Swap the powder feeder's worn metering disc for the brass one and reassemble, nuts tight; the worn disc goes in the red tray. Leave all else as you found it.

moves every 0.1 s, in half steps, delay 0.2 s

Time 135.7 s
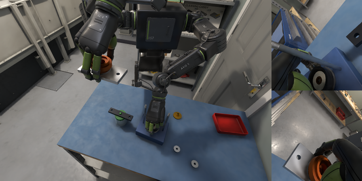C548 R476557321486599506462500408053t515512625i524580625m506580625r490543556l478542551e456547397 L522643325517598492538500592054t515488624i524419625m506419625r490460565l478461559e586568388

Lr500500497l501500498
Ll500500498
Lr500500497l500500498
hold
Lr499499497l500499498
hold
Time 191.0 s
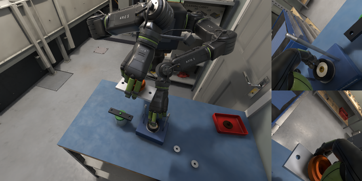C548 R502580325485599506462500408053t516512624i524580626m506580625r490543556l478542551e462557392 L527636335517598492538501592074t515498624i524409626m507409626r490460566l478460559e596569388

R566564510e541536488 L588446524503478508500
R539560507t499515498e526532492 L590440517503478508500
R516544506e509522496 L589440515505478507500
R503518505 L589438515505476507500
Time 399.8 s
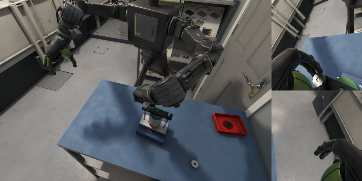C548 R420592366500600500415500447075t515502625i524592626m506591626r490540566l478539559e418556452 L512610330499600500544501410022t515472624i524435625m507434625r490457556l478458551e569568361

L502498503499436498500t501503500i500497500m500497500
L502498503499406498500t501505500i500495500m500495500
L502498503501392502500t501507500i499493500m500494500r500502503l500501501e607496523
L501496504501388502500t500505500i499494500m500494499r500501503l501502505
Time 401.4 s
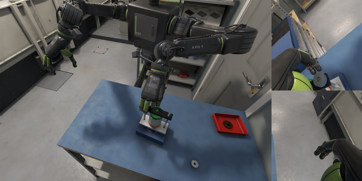C548 R420592366500600500415500447075t515502625i524592626m506591626r490540566l478539559e418556452 L512610330500600500526500597038t515480624i524427625m507427625r490460566l479461559e597557369

L498496501500388497500
L500498503500388497500e392494493
L499500506502388499500e391480506
L499498506502392499500e399482513
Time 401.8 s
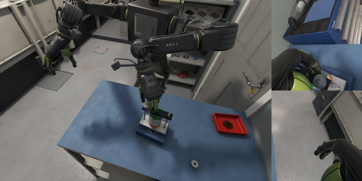C548 R419592366500600500415500447075t515502625i524592626m506591626r490540566l478539559e418556452 L512610329500600499437501578038t515480624i524427625m507427625r490460566l479461559e570551365

L498494504499426498500
hold
hold
hold
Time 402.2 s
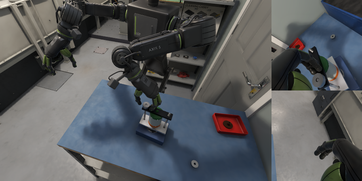C548 R419592366500600500415500447075t515502625i524592626m506591626r490540566l478539559e418556452 L511610330501600500406501535038t515480624i524427625m507427625r490460566l479461559e557549366

hold
Lt500497500i500503500m500503500
Lt500496500i500505500m500504500
L502498503m500504500
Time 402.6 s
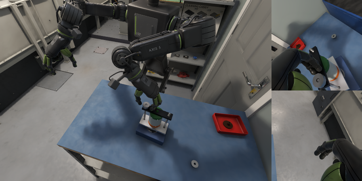C548 R420592366500600500415500447075t515502625i524592626m506591626r490540566l478539559e418556452 L511610330501600500406501535038t515480624i524427625m507427625r490460566l479461559e557549366

L502498503500502500500t500497500i500505500m500504500
L502498503500516500500t500497500m500504500e504492502
L501498502500536500500m500504500
L501496502501568502500t500497500
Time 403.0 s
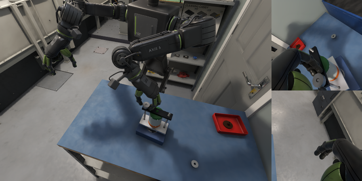C548 R419592366500600500415500447075t515502625i524592626m506591626r490540566l478539559e418556452 L511610330501600500407501537028t515476624i524433625m507432625r490460566l479461559e557549366

L502498503501594502500t501494499i500504499m500503499e573488500
L503498505500606500500t502480494i499510497m499509496r500500498l500500498
L503498505500610500500t502466487i498517494m499515493r500500497
L505498504500610500500t502461482i497519492m499518491l501500497e603514511
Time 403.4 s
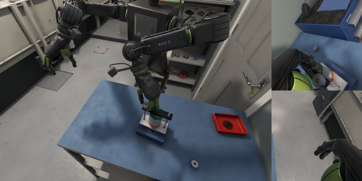C548 R419592366500600500415500447075t515502625i524592626m506591626r490540566l478539559e418556452 L511610330501600500441500581025t517474624i524435625m507434625r490460566l479461559e567546367

L505498504501610502500i497520493m499519492r500500497
L507498503501606502500t501466485i497518494m499518493r500500497l501499498
L506498501501600502500t499472488i497515495m500515494l500500498e576538515
L506498501498592501500t497479493i497511497m501511496r500500497l500500498
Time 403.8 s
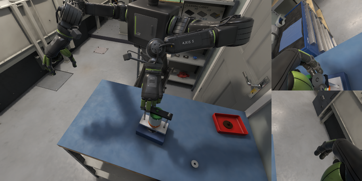C548 R419592366500600500415500447075t515502625i524592626m506591626r490540566l478539559e418556452 L511610330501600500521500598020t518470623i525437625m505435624r490460562l479461556e589549369

L506498501500584503500t496486496i498508498m501508497l500500498
L506498501501578502500t495492498i498506499m500506499r500499497l500499498
L504498499501576502500t496495499i499505499m500505499l500499498
L504498499500576500500t496497499i499504499m500504499r500499498
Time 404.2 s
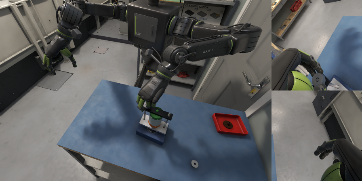C548 R419592366500600500415500447075t515502625i524592626m506591626r490540566l478539559e418556452 L512610331500600499578501563021t517471624i525436626m506434625r490460559l479460554e602557371

L504498499502578499500t497497499i499503499m500503499r500499499l500499499e480542482
L504500499503584500500t498498499i499502499r500499500l500500501
L504500499503592500500r500499502l500500502
L503500500502600499500t500496499i499506498m500505498
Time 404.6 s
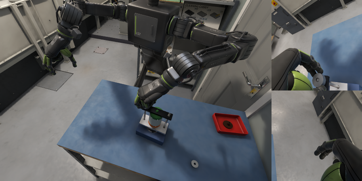C548 R419592366500600500415500447075t515502625i524592626m506591626r490540566l478539559e418556452 L512610330500600498600500509024t514473624i524435626m506433626r490459557l478459552e602563370

L501500502502608499500t501491498i498510497m500508497
L502500503502610499500t502483496i498514496m500511496r500500499l501500499
L502498503502608499500t503477493i497517495m500513495r499499498
L502498503504574499500l500499498e401496494
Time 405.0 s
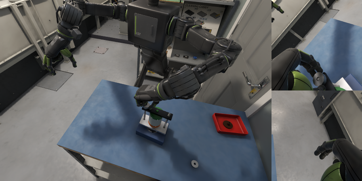C548 R419592366500600500415500447075t515502625i524592626m506591626r490540566l478539559e418556452 L512610330499600499578500437023t514472624i524434626m506434625r490458559l478459554e586568363

Lt502481494i498513496m500511496r500499498
L503498505499506498500t502486496i498510497m500508497r500499498l500499498
Lt501491498i499508498m500505498
L502498503t502494498i499506498m500504498
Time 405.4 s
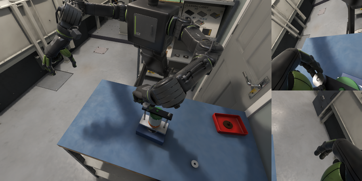C548 R419592366500600500415500447075t515502625i524592626m506591626r490540566l478539559e418556452 L512610330499600501545501411021t514471624i524435626m506435625r490457557l478458552e569568361

L502498503502498499500t502496499i499505499m501503499
Lt502498500i499504499m501503499r500500501l500501501
Lt501496500i499505499
L502498503500486500500t500498499i500502499m500501499
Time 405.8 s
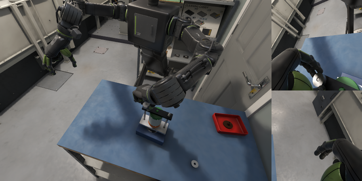C548 R419592366500600500415500447075t515502625i524592626m506591626r490540566l478539559e418556452 L512610330499600500544501410023t514472624i524435626m506434625r490457556l478458551e568568361

L502498503500468500500t500500499i500499500m499499500r500500499l500499499
L502500503500438500500t500502500i500497500m499497500
L502498503500408500500t501505500i500495500m499496500e597502512
L502498503500392500500t501507501i499493500m500494500r500501502l501502502
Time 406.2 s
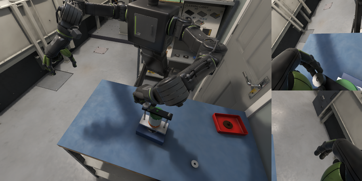C548 R419592366500600500415500447075t515502625i524592626m506591626r490540566l478539559e418556452 L512610330499600500558500419025t513473624i525434626m506433625r490457556l478458551e572568361

L501496504500388500500t501505500r500502506l500501503e600488530
L497496507500396503500i499497500m501497500r500501505l500501504
L495496506500406503500m501500500r500501503l500501503e558480527
L496496505500412503500i500501500r500500502l501502504e537474521
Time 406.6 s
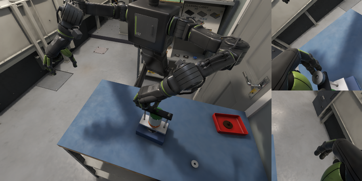C548 R420592366500600500415500447075t515502625i524592626m506591626r490540566l478539559e418556452 L513610330501600499600499493038t514479624i524426626m506426625r490459560l478459553e598566367

L498496504500418503500m500501500r500500502
L498496504498420501500r500500502l501501503
L498496504500420500500r500500502
L498496504500418500500r500500502l501500502e477486492
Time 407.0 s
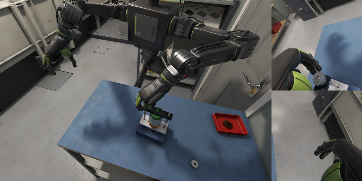C548 R419592366500600500415500447075t515502625i524592626m506591626r490540566l478539559e418556452 L512610330500600499589500547038t514479624i524427626m506427625r490459563l478461557e604562371

L497498502500414500500r500500502e464496484
L497498502499406498500
L497498502499396498500r500501501l500500501
L497496502499390498500r500501501
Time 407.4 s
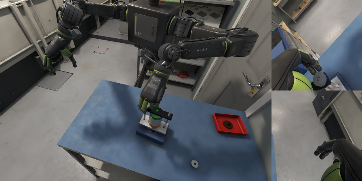C548 R420592366500600500415500447075t515502625i524592626m506591626r490540566l478539559e418556452 L512610330500600500544500590037t514479624i524427626m506427625r490459565l479461559e600560370

L497498502499388498500e394472482
L497498502499390498500
L498496504500390497500e390478497
L501500504503388498500e391468508
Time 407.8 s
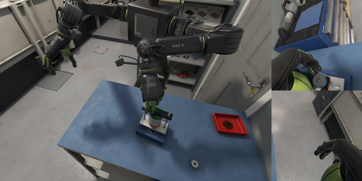C548 R419592366500600500415500447075t515502625i524592626m506591626r490540566l478539559e418556452 L512610330500600499464501593037t514479624i524427626m506427625r490460566l479461560e581555365

L500496503500392500500e399474513
L498494504499426498500
hold
L502498503500494500500
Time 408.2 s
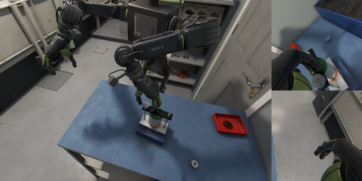C548 R419592366500600500415500447075t515502625i524592626m506591626r490540566l478539559e418556452 L511610330501600500408501540037t514479624i524427626m506427625r490460566l479461560e560549366

hold
hold
Lt501498501i500505500m500504500
Lt501496501i500506500m500505500
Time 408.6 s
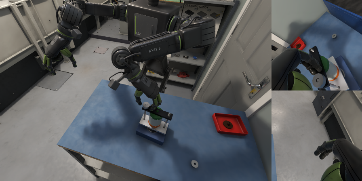C548 R420592366500600500415500447075t515502625i524592626m506591626r490540566l478539559e418556452 L511610330501600500406501534037t514479624i524427626m506427625r490460566l479461560e557550366

Li500506500m500505500
L502498503500504500500t500495500i500504500m500505500
L502498503500518500500t500495499i500504499m500503499
L502498503501536502500t501480494i499511497m500509496r500500498l500499498
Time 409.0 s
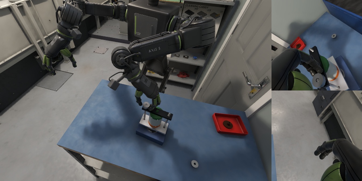C548 R419592366500600500415500447075t515502625i524592626m506591626r490540566l478539559e418556452 L511610330501600500406501535029t515476625i524433626m506432626r490460566l479461560e557550366

L502498503501568502500t503468488i498516495m499514494r500500497l501500497e546484502
L502498503500596500500t502468488i498515495m499514494
L504496502500608500500t502469488i498515495m499515494r500500497l501500497
L504498502500610500500t501471489m500513495r500500497e597506505
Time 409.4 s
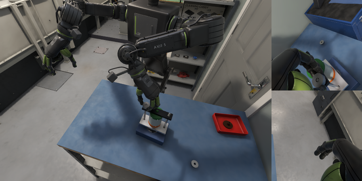C548 R419592366500600500415501447075t515502625i524592626m506591626r490540566l478539559e418556452 L511610330501600500427500568021t516472624i524436625m506435624r490460564l479461558e563548366

L504498502500610500500t500476491i498512496m500510496l500500497
L504498502501608502500t499482494i498509497m501507497r500500497l500500498
L504498502501606502500t499487496i498507498m501505498l500500498e593530518
L505498504501602502500t498492498i498504499m501503499r500499497l500499498
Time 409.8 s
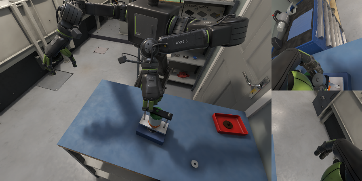C548 R419592366500600500415500447075t515502625i524592626m506591626r490540566l478539559e418556452 L511610330501600500500500600021t517472624i525437625m505435625r490460561l479461555e584549367

L505498504500592503500t498494499i499504499m500502500l500499498
L504498502500584503500m500504499
L506498501500580500500t498489497i499508498m500507498r499499499l500499499
L504498502500578500500t498487496i498509497m500508497
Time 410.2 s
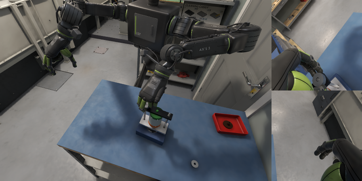C548 R420592366500600500415500447075t515502625i524592626m506591626r490540566l478539559e418556452 L512610330500600499567501574023t516472624i524435626m506434625r491459558l479460552e601556371

L503498500501576502500r499499499l500499499e492534489
L503498500503580500500r500499499l500499499
L503498500503586500500t500486496i498511497m499509497
L503498500503590500500t500481494i498513496m499511496r500499499
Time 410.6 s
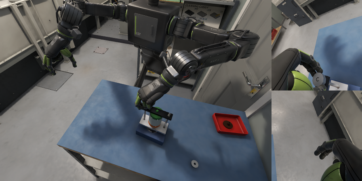C548 R419592366500600500415500447075t515502625i524592626m506591626r490540566l478539559e418556452 L512610330500600499597500524022t516471624i524435625m507434625r490458557l478459551e603562371

L503498500503598500500t500480494i498514496m499512496
L501498502502606499500t500481494
L501498502500610500500t500482494i498513496m500511496e377502472
L500498500503608500500t500484495i498511497m501510496r500499500
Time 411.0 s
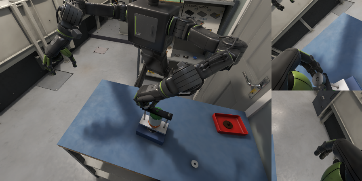C548 R420592366500600500415500447075t515502625i524592626m506591626r490540566l478539559e418556452 L512610330499600499589500454021t516471624i524435625m505434625r490458556l478458551e592567365

L500498503503572500500t499486496i498510497m501508497
L501498504502528499500t499488497i499509498m500507498
Lt498488497
Lt499489497
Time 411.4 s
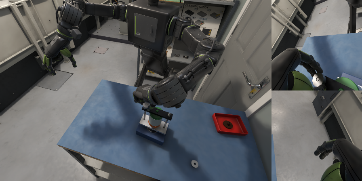C548 R419592366500600500415500447075t515502625i524592626m506591626r490540566l478539559e418556452 L512610330498600500545501411022t516471624i524435625m506434625r490457556l478458551e570568361

Lt499491498i499507498m500505498
Lt500496499i499503499m500502499
Lt501501500i500499500m500499500
Lt501503500i500497500m500497500
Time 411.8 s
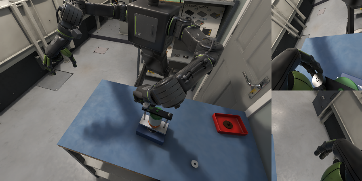C548 R420592366500600500415500447075t515502625i524592626m506591626r490540566l478539559e418556452 L512610330499600501545501410022t515472624i524436626m506434625r490457556l478458551e569568361

Lt500504500i500495500m500495500
Lt500514500i500485500m500486500r500502503l500501503
Lt500514500i499484500m500486500r500501503
Lt500511500i499489500m500490500r500502507l501502506
Ll500501504
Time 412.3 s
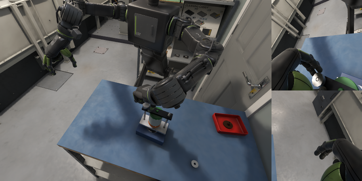C548 R420592366500600500415500447075t515502625i524592626m506591626r490540566l478539559e418556452 L512610330499600501545501411041t515481624i524425626m506424626r490458557l478459552e569568361

Lr500500504l500500503
L500496503r500500502l500500502
Lr500500502
hold
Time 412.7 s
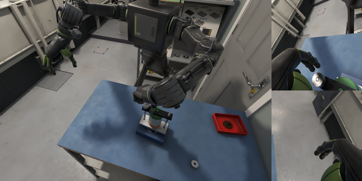C548 R420592366500600500415500447075t515502625i524592626m506591626r490540566l478539559e418556452 L512610330499600501545501410056t515488624i523418626m506418626r490459563l478460557e569568361

L501484504l501500501
L501466504r500501501
L504456499500482500500
L513456494500458500500l500501501
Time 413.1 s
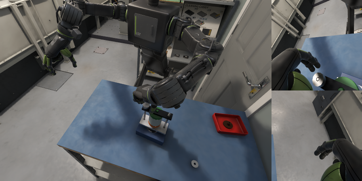C548 R420592366500600500415500447075t515502625i524592626m506591626r490540566l478539559e418556452 L512609330499600501545501411056t515489624i523418626m506418626r490459565l478460558e568567361

L532476480500444500500e561488506
L551498464498438501500
L561514455500434500500
L563520451500434500500
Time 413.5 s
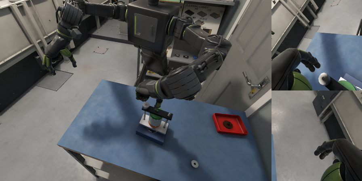C548 R419592366500600500415500447075t515502625i524592626m506591626r490540566l478539559e418556452 L515602327499600500566501425056t515489624i523418626m506418626r490460566l479461559e576564362

L561522452500434500500
L561520452499434498500
L563520453497434500500e555502520
L563520453497434500500
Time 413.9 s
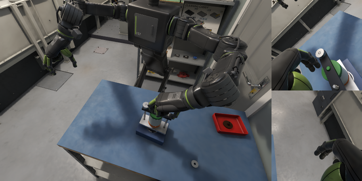C548 R420592366500600501415500447075t515502625i524592626m506591626r490540566l478539559e418556452 L529606316499600500594501467056t515489624i523418626m506418626r490460566l479461560e593567365

L563520453498434501500
L561520452500434500500
L561522452499434498500
L561520452497436500500
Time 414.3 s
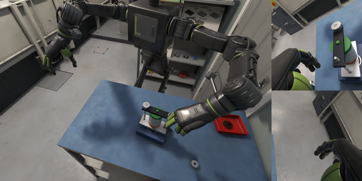C548 R420592366500600500415500447075t515502625i524592626m506591626r490540566l478539559e418556452 L543611305499600500599501516056t515489624i523418626m506418626r490460566l479461560e605568371

L557524455497436500500
L551530461500434500500
L541540468500434500500e507500503
L533548474499434498500e500494500
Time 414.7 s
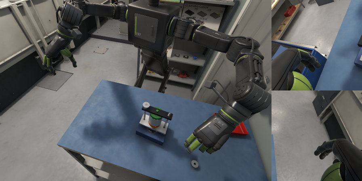C548 R420592366500600500415500447075t515502625i524592626m506591626r490540566l478539559e418556452 L556617293500600499579501562056t515489624i523418626m506418626r490460566l479461560e611570374

L526554482499434498500e495500496
L518562487499434498500
L510570493499434498500
L503576500499434498500
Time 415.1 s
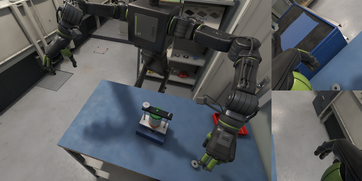C548 R420592366500600501415500447075t515502625i524592626m506591626r490540566l478539559e418556452 L564628287500600500539500592056t515489624i523418626m506418626r490460566l479461560e612570375

L500570503499442498500
L498554504497454500500
L500530503498472501500
L501508504500488500500
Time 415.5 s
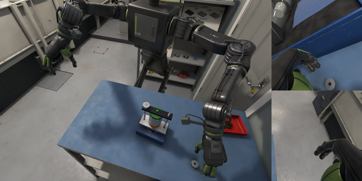C548 R420592366500600500415500447075t515502625i524592626m506591626r490540566l478539559e418556452 L566644286501600500493500600056t515489624i523418626m506418626r490460566l479461560e606573371

L501498504
hold
hold
hold
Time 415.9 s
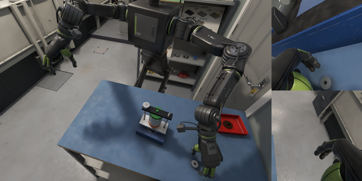C548 R420592366500600500415500447075t515502625i524592626m506591626r490540566l478539559e418556452 L566648286501600500480501598056t515489624i523418626m506418626r490460566l479461560e604574370

L498496504
hold
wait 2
L500514503t500490500i500509500m501510500
L500530503t500488500i500511500m501512500
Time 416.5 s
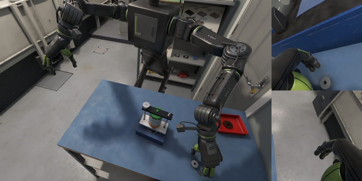C548 R420592366500600500415500447075t515502625i524592626m506591626r490540566l478539559e418556452 L566648286501600500480501598056t515489624i523418626m506418626r490460566l479461560e604574369

L500534503t500488500i500512500m500512500e483510493
L500526503t500490500i500514500m500513500e485506493
L498514504t500490500i500512500m500511500
L501502504t500490500i500508500m500506500
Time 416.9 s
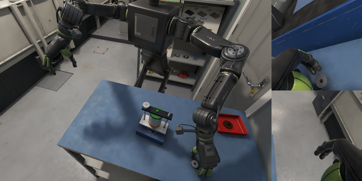C548 R420592366500600500415500447075t515502625i524592626m506591626r490540566l478539559e418556452 L566654286501600500480500598035t515478624i523428626m507429626r490460566l479461560e602575369

Lt500499499i500502499m500502499
Lt501495498i499504498m500503498r500500499l500499499
Lt501492497i499506497m500505497r500500497l501500497
Ll501499497
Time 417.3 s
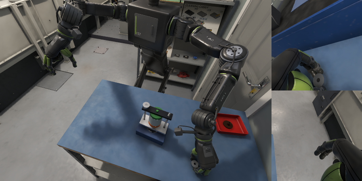C548 R420592366500600500415500447075t515502625i524592626m506591626r490540566l478539559e418556452 L566655286501600499480501598024t515474625i524436627m507435627r490460566l479461560e601576368

Li500505499r500500497
Lt501493499i500504500m500503500r500500497l501500498
Ll500500498
Lm499504499r500500497l500500498
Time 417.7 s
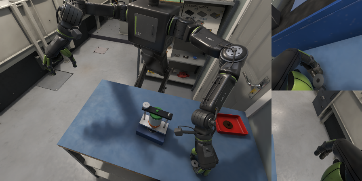C548 R420592366500600500415500447075t515502625i524592626m506591626r490540566l478539559e418556452 L566656286501600500480500598023t515474624i524437625m507436625r490460563l479460557e601576368

L500494503r500499498l500499498
L498474504
L496448505
L489424515500492500500r499499499
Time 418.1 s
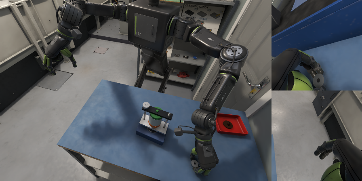C548 R420592366500600500415500447075t515502625i524592626m506591626r490540566l478539559e418556452 L566656286501600500480500598023t515475625i524437626m506436626r490460560l479460554e601576368

L480412527500480500500
L466410539500464500500t501491498i499505498e488466496
L456416548500450500500t501490498r500499499l500499499e468458489
L449422553500444500500m500504498r500499498
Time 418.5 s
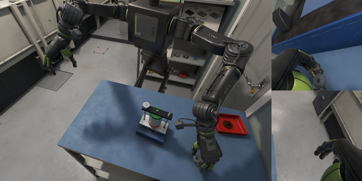C548 R420592366500600500415500447075t515502625i524592626m506591626r490540566l478539559e418556452 L564642288501600499473501596023t515475625i524437626m506436626r490459559l479460553e605571370

L449424556502444499500t501489498l500499498
L448426559502444499500t501490498r500499498
L448424559502444499500
L448424559502442499500
